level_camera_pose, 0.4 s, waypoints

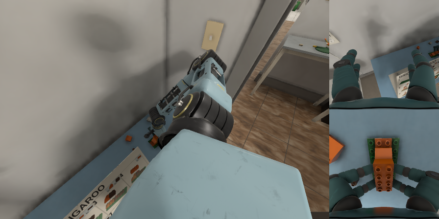R -35 687 361, 1 100 2, -69 -1 72, 25, tips 19 -21 107, 19 20 108, -19 20 109, -19 -21 109. L -435 275 -149, -38 58 73, 88 -1 47, 112, tips 19 66 131, 19 -66 131, -19 -66 131, -19 66 131. Base. Head -67 50. Camera 713, 0 76 65, 100 0 0
R491672340501600502431499572025t500500500i500500500m500500500r500500500 L391569213462558573588499547112t500500500i500500500m500500500r500500500 B500500500 E500500

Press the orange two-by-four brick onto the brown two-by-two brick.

R491674340501600502430500572011t500505497i500492495m500492494r500508494 L391569213462558572588499547112 E501500
